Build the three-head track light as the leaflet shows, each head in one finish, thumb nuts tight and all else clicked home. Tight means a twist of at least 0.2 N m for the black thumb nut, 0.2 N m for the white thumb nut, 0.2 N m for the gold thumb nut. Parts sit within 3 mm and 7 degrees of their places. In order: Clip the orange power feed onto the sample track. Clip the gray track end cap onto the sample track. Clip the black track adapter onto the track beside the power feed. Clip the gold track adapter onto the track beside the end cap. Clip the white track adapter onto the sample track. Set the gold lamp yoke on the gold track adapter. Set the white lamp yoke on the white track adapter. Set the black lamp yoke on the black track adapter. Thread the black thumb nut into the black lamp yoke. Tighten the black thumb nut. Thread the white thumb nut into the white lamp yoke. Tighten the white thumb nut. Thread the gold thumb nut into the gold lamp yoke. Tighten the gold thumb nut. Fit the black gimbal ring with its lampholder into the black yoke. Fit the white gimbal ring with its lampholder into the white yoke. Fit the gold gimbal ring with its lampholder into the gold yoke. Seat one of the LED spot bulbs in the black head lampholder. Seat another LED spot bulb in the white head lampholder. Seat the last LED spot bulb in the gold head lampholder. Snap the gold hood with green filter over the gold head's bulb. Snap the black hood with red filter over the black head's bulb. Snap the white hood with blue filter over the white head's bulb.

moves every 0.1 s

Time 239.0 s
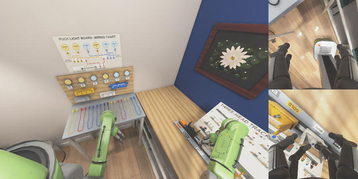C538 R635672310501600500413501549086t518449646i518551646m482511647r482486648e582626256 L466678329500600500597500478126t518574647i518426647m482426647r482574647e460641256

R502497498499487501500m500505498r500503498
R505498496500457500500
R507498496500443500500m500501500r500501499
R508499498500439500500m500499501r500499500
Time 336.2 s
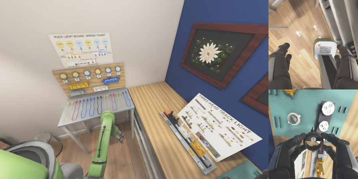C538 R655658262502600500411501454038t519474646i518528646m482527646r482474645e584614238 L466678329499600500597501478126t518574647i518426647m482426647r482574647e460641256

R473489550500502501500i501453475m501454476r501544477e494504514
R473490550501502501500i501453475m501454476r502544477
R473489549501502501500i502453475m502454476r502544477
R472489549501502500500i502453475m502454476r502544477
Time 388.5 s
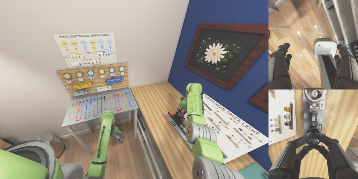C538 R608656370500600500410500457000t518494647i518506647m482507646r482495646e582605298 L466678329500600500597500478126t518574647i518426647m482426647r482574647e461641256

Rt500521488i500470481m500471482r500530481
Rt500531478i500457465m500459467r500542465
Rt500532477i500456464m500458466r500542464
R500503498500501500500r500542465
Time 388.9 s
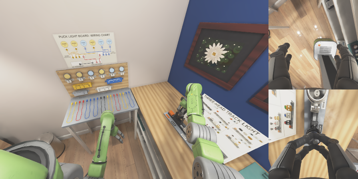C538 R608656370500600500410500456000t518496645i518505646m482506645r482497645e581605298 L466678328500600500597500478126t518574647i518426647m482426647r482574647e460641256

R500503497500506500500t500531478
R500503497500510500500
R500503498500508500500
hold
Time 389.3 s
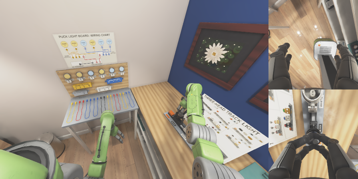C538 R608656370501600501406501465000t518496645i518505646m482506645r482497645e582605298 L466678328500600500597500478126t518574647i518426647m482426647r482574647e460641255

hold
R500503498499504501500
R500503498499508501500
R500503498500506500500
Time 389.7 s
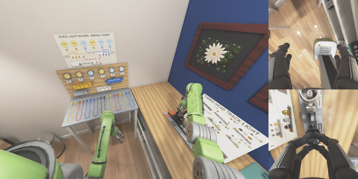C538 R608656370500600500404500471000t518496645i518505646m482506645r482497645e582605298 L466678328500600500597500478126t518574647i518426647m482426647r482574647e460641255

hold
hold
R500508498
R500512498
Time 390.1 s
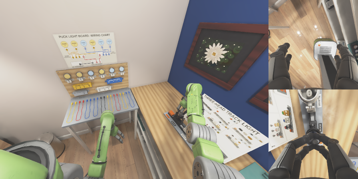C538 R608656370500600501404501472000t518496645i518505646m482506645r482497645e582605298 L466678329500600500597500478126t518574647i518426647m482426647r482574647e461641256

R500517497
R500520498
R500514498m500458467
R500508498i500457465
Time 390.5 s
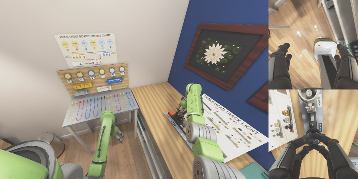C538 R609656371501600501404501472000t518496645i518505645m482506645r482497645e583605300 L466678329500600500597500478126t518574647i518426647m482426647r482574647e461641257

R500505498
R500503498
R500502497
hold
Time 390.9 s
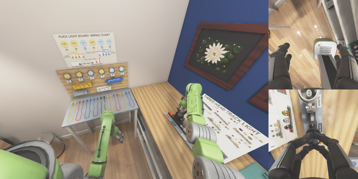C538 R608656370500600500404500472000t518496645i518505646m482506645r482497645e581605298 L466678328500600500597500478126t518574647i518426647m482426647r482574647e460640255

hold
R500499497t500530479i500457466m500459468r500541466
R500496498t500518488i500471480m500472481r500528480
R500493498t500492499i500502497m500502497r500496497
R500492498t500476501i500526501m500525501r500472501
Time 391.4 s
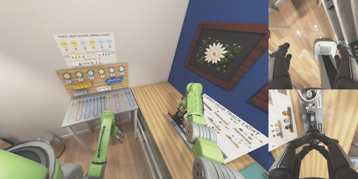C538 R608655369500600500404500472000t518493645i518504645m482507645r482496645e581605297 L465678328500600500597500478126t518574647i518426647m482426647r482574647e460640255

R499493498t500474502i500530502m500527502r500470502
R499492499t500480501
R499493499t500491500
R500494499
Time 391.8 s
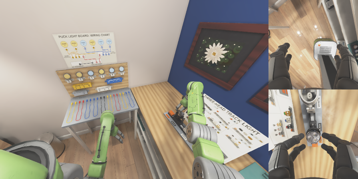C538 R608652369500600500404500472049t518467646i518533647m482532647r482467647e582604298 L465678328500600500597500478126t518574647i518426647m482426647r482574647e460640255

R500496498
R500496498
R499498498
R499498499
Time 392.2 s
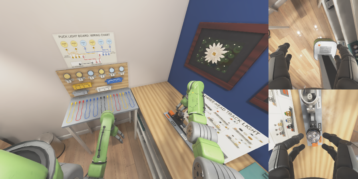C538 R608651369500600500404500472052t518466646i518534647m482533647r482466647e582604298 L465678328500600500597500478126t518574647i518426647m482426647r482574647e460640255

hold
hold
hold
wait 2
R499499497
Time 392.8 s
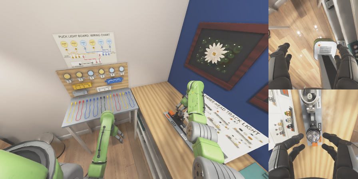C538 R608651369500600500404500472052t518466646i518534647m482533647r482466647e582603298 L465678328500600500597500478126t518574647i518426647m482426647r482574647e460640255

hold
hold
hold
R503496490
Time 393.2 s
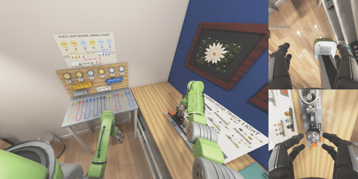C538 R608651369500600500404500472052t518466646i518534647m482533647r482466647e581604298 L465678328500600500597500478126t518574647i518426647m482426647r482574647e460640255

R508495479
R512496468
R515497460
R518500453
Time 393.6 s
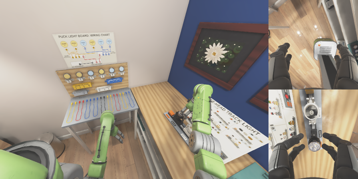C538 R613649355500600501404501472052t518466646i518534647m482533647r482466647e583610289 L465678328500600500597500478126t518574647i518426647m482426647r482574647e460640255

R520502449
R521503447
R521503447
R521504447
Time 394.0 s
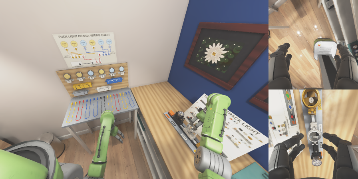C538 R622651334500600501404501472052t518466646i518534647m482533647r482466647e583615274 L465678328500600500597500478126t518574647i518426647m482426647r482574647e460640255

R520504447
R520504447
R521503446
R521504446499499500500
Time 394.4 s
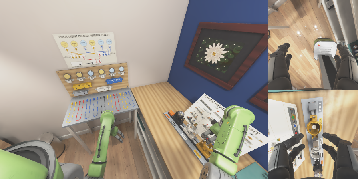C538 R630652312500600501404501472052t518466646i518534647m482533647r482466647e583618260 L465678328500600500597500478126t518574647i518426647m482426647r482574647e460641256

R520504447
R520504447
R521504447
R521507447
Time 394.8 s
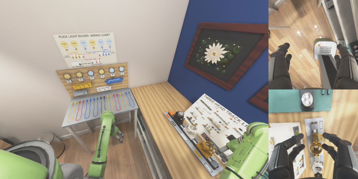C538 R639654291500600501404501471052t518466646i518534647m482533647r482466647e581619248 L466678329500600500597500478126t518574647i518426647m482426647r482574647e460641256

R520509448
R520512449
R519514449
R519515449499499500500
